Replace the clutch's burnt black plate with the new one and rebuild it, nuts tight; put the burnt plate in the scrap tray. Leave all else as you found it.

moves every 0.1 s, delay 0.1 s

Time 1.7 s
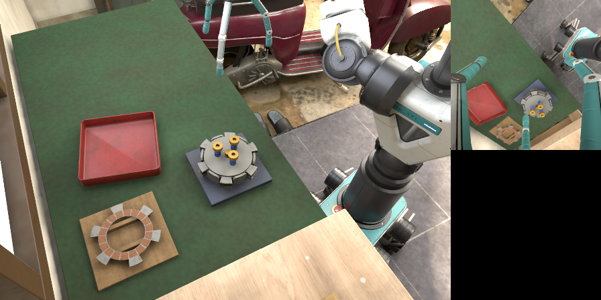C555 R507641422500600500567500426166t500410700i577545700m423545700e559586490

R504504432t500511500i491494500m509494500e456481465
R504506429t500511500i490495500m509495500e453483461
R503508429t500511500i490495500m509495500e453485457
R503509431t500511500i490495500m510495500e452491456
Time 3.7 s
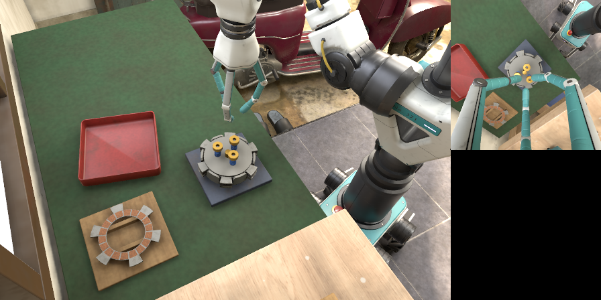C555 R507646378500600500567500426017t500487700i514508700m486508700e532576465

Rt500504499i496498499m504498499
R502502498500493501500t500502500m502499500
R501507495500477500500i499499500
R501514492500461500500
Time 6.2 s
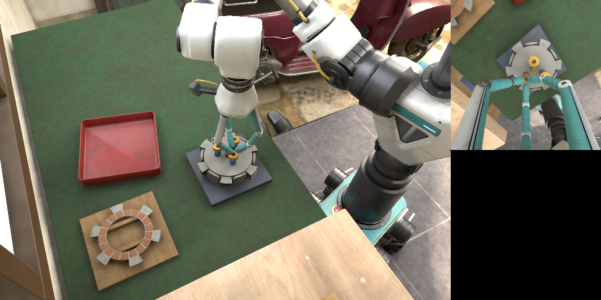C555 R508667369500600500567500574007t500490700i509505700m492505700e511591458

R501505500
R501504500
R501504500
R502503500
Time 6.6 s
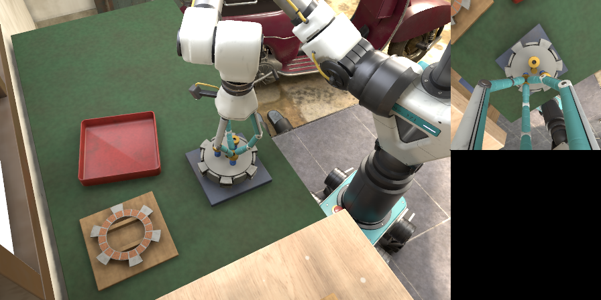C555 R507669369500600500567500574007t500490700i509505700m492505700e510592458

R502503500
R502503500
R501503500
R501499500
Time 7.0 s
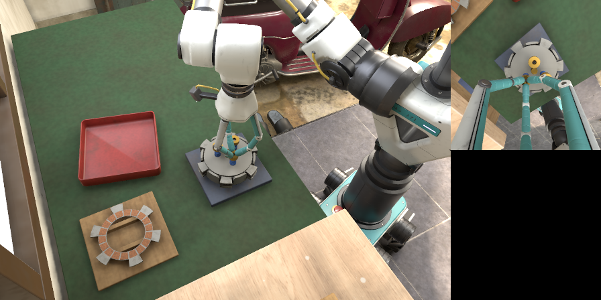C555 R508670369500600500567500574006t500490700i509505700m492505700e510592458

hold
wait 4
R501498500m499500500
R502497500t500494500i505503500m494503500
R502497500500500499500t500488500i510506500m488507499
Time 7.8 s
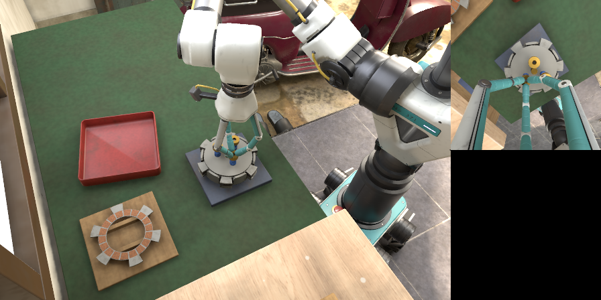C555 R507670369500600500567500574009t500489700i509505700m490505700e510592458

R502498500t500487500i511507500m488507500
R501503500m493504500
R501507500
R502509500
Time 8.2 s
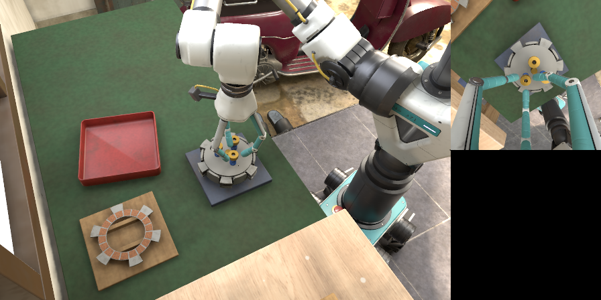C555 R508671369501600500567499574034t500476700i520512700m480512700e510593458

R502509500500501501500
R502506500
R501503500
hold
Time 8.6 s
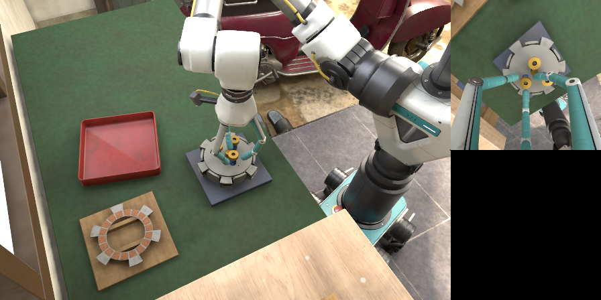C555 R508674369500600500568500574035t500476700i520512700m480512700e510593457

Rt500504500i497498500m503499500
Rt500509500i492495500m507496500
Rt500504499i496497499m504498499
Rt500514495i483490493m517490494
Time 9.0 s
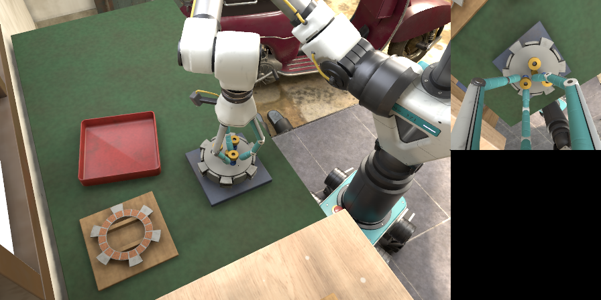C555 R507674369500600500568500574022t500482700i515509700m484509699e510593457

Rt500501500i497498500m503498500
Rt500505499i494496498m506496498
Rt500517494i479487491m522488491
Rt500530487i464479481m537479481
Rt500532486i461477478m540478478
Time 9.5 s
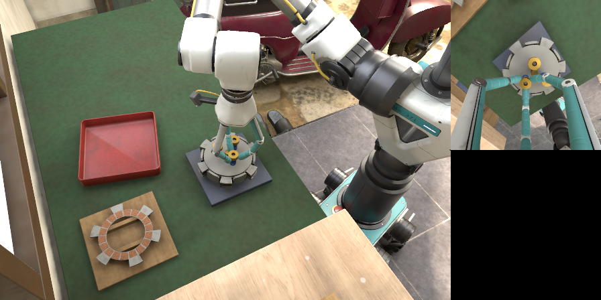C555 R507674369500600500568500574018t500485699i512508699m486508699e509593457

hold
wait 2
R502498500500492500500m540478478
R502498500500484500500
R502498500500478500500
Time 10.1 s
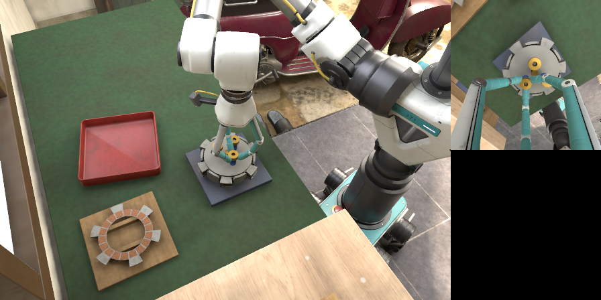C555 R507674369500600500564500577017t500485698i512508698m486507699e509593457

R502498500500477500500
R502498500499478500500
R502498500499479500500
R502498500500479500500
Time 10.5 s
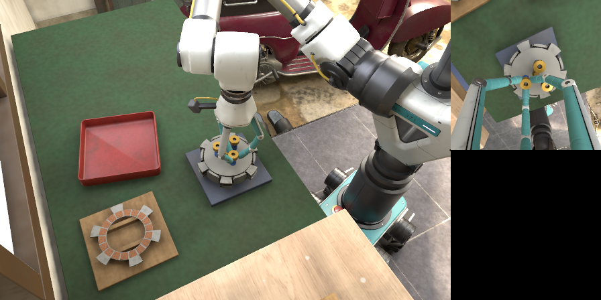C555 R507674369500600500545500589017t500485698i512508698m486508699e508595458

R502498500500479500500
R503498500500480500500t500530487i464474479m542481478
R503498500500480500500i466472479m543482477
R503498500500480500500i468471479m545484477
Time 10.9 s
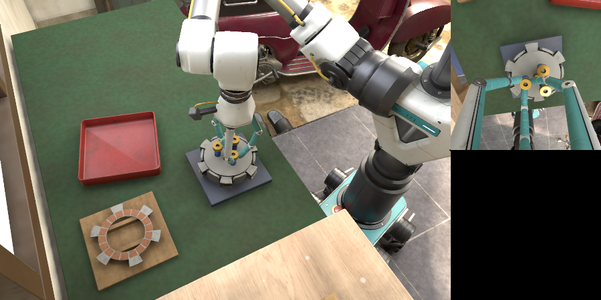C555 R507674369500600500519500598017t500485698i509510698m484504699e507597458

R503498500500479500500
R502498500500479500500i468468478m543488478e494510502
R501498500500480500500
R501498500500480500500i470464478m544491479
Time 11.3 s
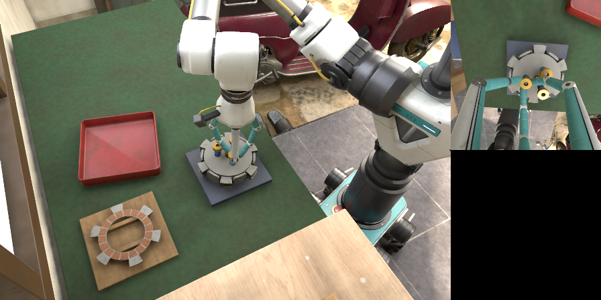C555 R508674368501600500495500600017t500486698i508513698m485502698e506599457

R501498501500481501500i471462478m545493479
R502498501500486501500i473460478m546495479
Rt499530487i473459477m546497479
hold
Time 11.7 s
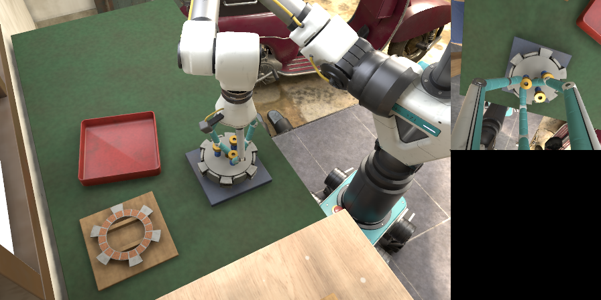C555 R508674368500600500476500597016t500485698i508513698m486502698e505599458

Rt499530487i471460477m545496479
Rt499530487i462469476m536487481
Ri457491480m505477493
R498496504t500522492i473508493m490488505
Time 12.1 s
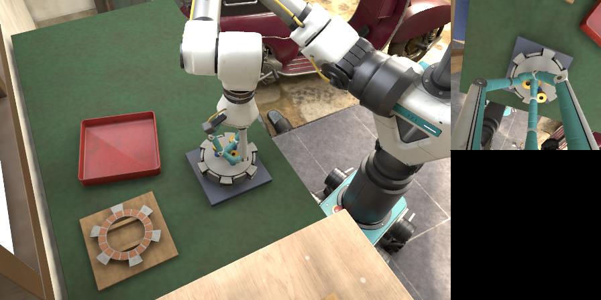C555 R509674367500600500474500597025t500492695i506478689m526501681e505599457

R498491506t500495505i508520509m478507515
R497488506t500493505i508519508m480506512
Rt500493504m475510510
Ri504510503m478507507
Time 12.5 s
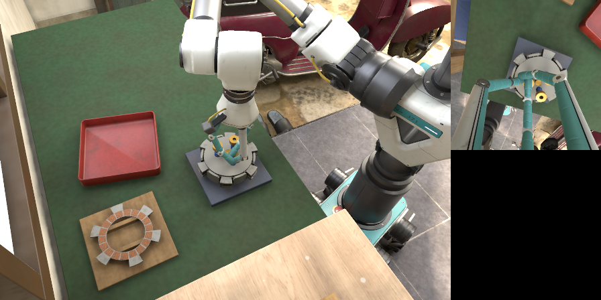C555 R508671368500600500474500597010t500485700i512493697m505502695e506599458

Ri501508502m483505504
Rt500503499i498510502m487504504
R502499499500500500500t500504499i497507501m487504504
Rt500505499m486504505
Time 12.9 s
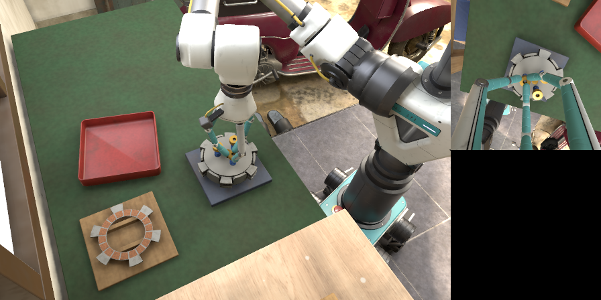C555 R507671369500600500474500597012t500484701i512505699m494505697e506599458

Rm487504504
Rt500503499m489504504
Rt500501499
R503500500t500499499
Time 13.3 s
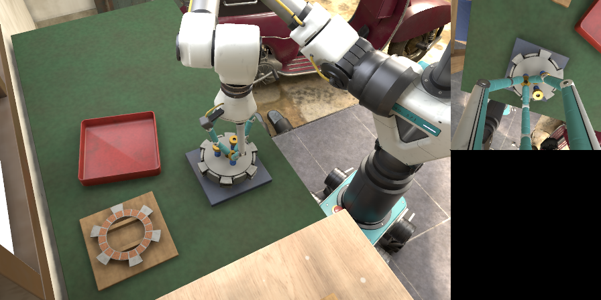C555 R507670368500600500474500596012t500489700i511506699m488506699e506598458

R502497500
R502494500t500499500m492503503
Rm505499498
R502495500m509497497
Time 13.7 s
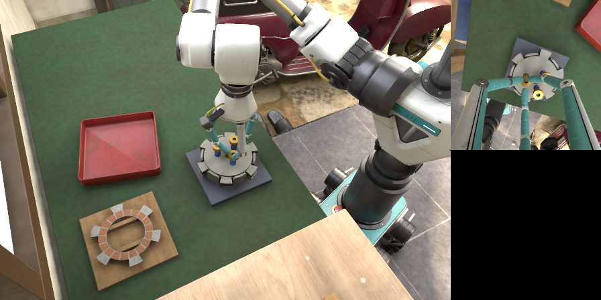C555 R507669368500600500474500597019t500487699i511506699m480509702e506598458

hold
R501499500501500500500
hold
Rm501500500
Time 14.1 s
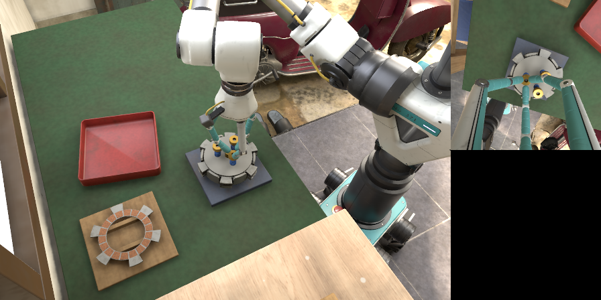C555 R507669368500600500474500597013t500488699i511506699m488506700e506597457

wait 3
R501499500
hold
hold
R502499501t500496500i503502500m496502500
R503499502t500490500i508505500m491505500
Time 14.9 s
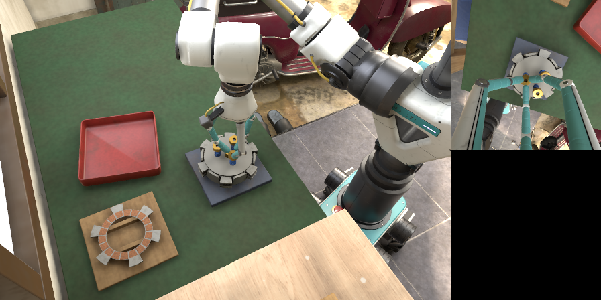C555 R507669368500600501474500597014t500487699i512507700m489507700e506598457

Rt500486500i512507500m488507500
hold
Rm495503500
Rt500502500i499499500m501499500
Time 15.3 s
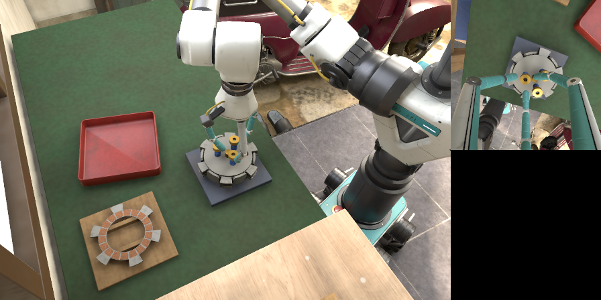C555 R508669369500600501474500597041t500473699i523513700m477513700e506598458

hold
hold
hold
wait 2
R501503499500499501500
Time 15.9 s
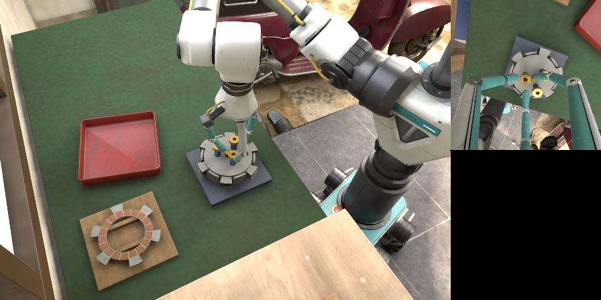C555 R508669369500600501474500597035t500476699i521512700m479512700e506598458

R501507499499498501500
R501511499
R502511500500499500500
R502507500
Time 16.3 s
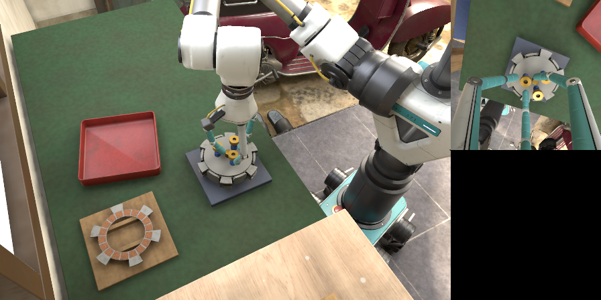C555 R508673369500600500472500596035t500476699i521512700m479512700e506599458

hold
hold
Rt500502500i497499500m503499500
Rt500504500i496498500m505498500
Rt500504500i496498500
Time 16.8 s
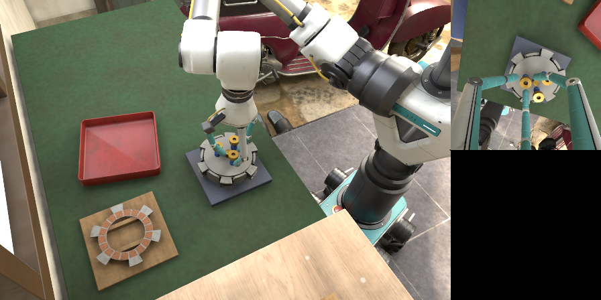C555 R508674369500600500472500596031t500478699i519511699m481511700e505599457

Rt500504500i496497500m504497500
Rt500504500i496497500m504497500
Rt500504500i496498500m504497500
Rt500504500i495498500m504498500
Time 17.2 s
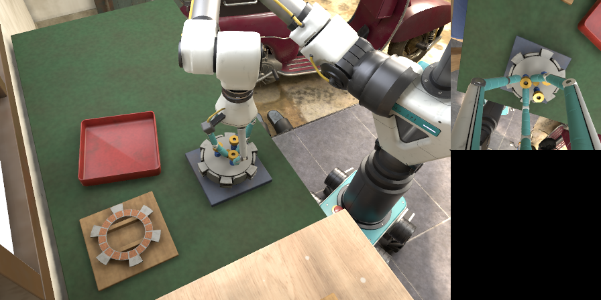C555 R508673369500600500472500596021t500482699i515508700m486508700e505599457

Rt500503499i495497498m505497498
Rt500510496i486492494m514492494
Rt500517494i477487490m523487490
Rt500518493i476486489m524486489
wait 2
R501499500500494500500
R501499500500489500500
R501498500500483500500
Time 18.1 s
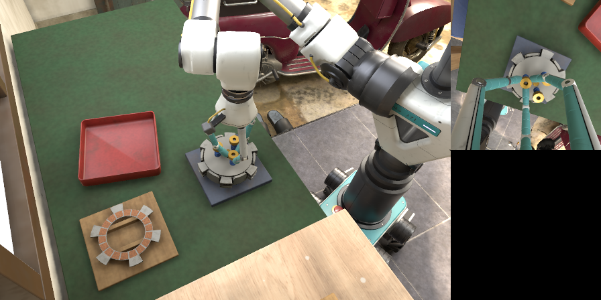C555 R508674369500600500467500594017t500485698i513508699m487507699e505599457

R501498500500480500500
R502498500500475500500
R502498500500469500500
R502498500500455500500
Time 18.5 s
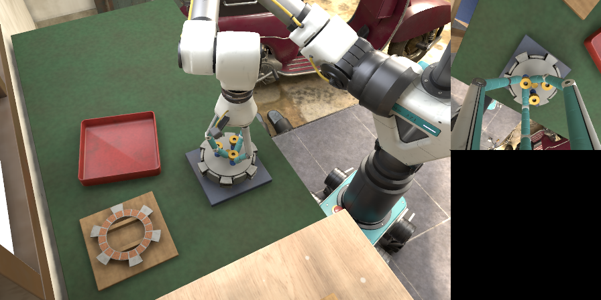C555 R508674369500600500442500581017t500485698i513508699m487507699e504600457

R501498500500442500500e492515501
R501498500500433500500
R501499500500430500500i478485489m525488489
R502498500500428500500
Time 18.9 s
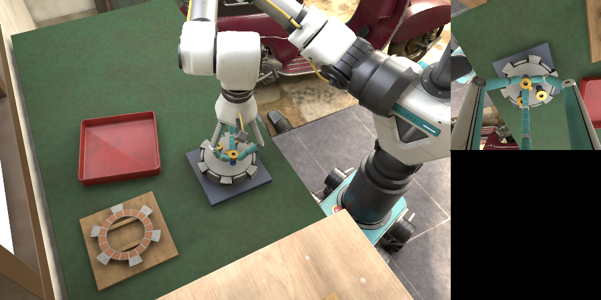C555 R507674369500600500402500522017t500484698i513508699m487507699e502604457

R502498500500428500500
R502498500500428500500e493514499
R502498500500428500500
R502498500500428500500
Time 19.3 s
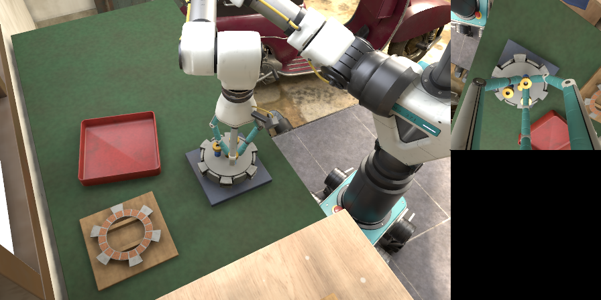C555 R508674368499600500420500440017t500485698i513508699m487508699e500608457

R502498500500432500500t500512496i483488493m519490492
R502498500501451500500t500504499i494496498m506497498
R502498500501476500500t500499500i501500500m499500500
R502496500500514500500t500499500i501501500m499501500e500502501
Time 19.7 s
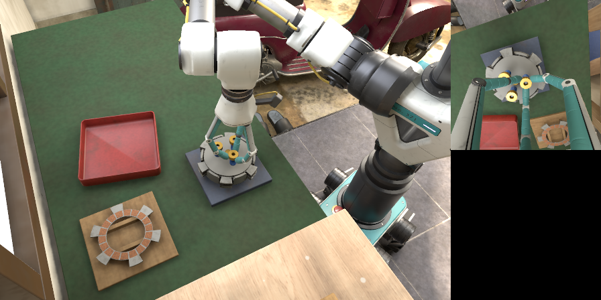C555 R508673368500600500469500405020t500484698i514509699m486508699e499609456

R501494500500545500500i500499500m501500500e502498503
R501491500500566500500i500500499m501500500e504494502
R501490500500573500500t500497500i502502500m498501500e505492502
R502493500500575500500t500496499i503502499m497501499e505492502
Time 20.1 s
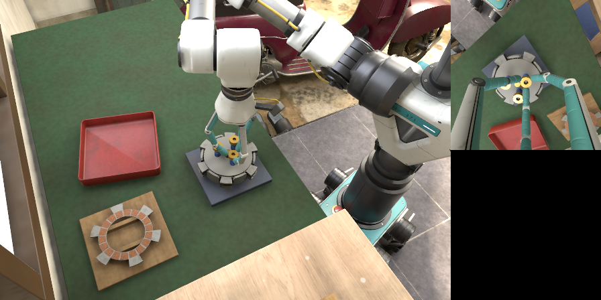C555 R508671369500600500419500441022t500482698i515509699m485509700e501607457

R502496500500575500500t500497500i503502500e505493503
R501498500500576500500t500499501i502501500m497501500e505493503
R501499500500576500500t500499501
R501499500500576501500t500499501i501500501
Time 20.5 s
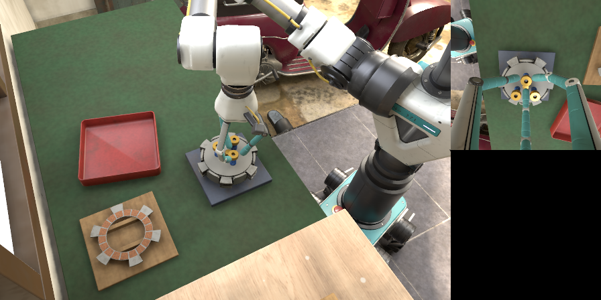C555 R508671369500600500404500527030t500479699i518511699m482511699e503603457

R502499500500575501500
R502499499500575501500t500499500e507490502
R502498500500575500500t500499500
R501499500500576500500
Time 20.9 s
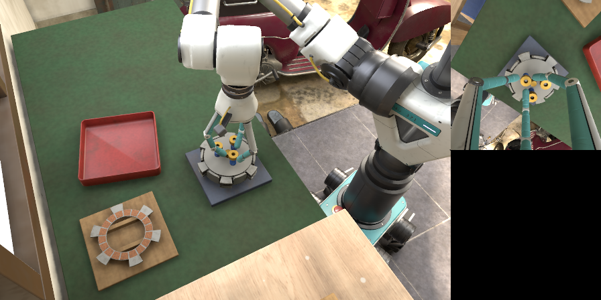C555 R508671369500600500461500592031t500478699i519511700m481511699e506599457

R501498500500576500500
R502498500500576501500e509487501
R502499500500576501500
R502499500500575500500
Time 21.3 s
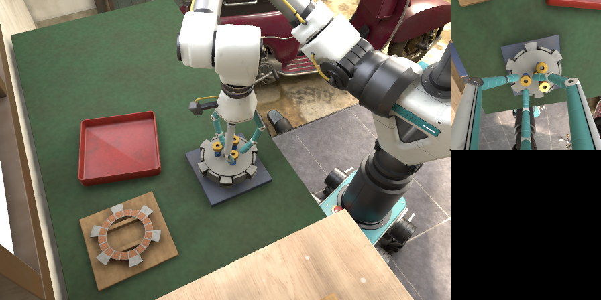C555 R508671369500600500548500588031t500477699i519511700m481511699e510593457

R501499500500575500500
R501498499500575500500
R501499500500576501500t500502500i499499500m501500500
R502500500500576501500t500504499i493496498m506497498e518478496
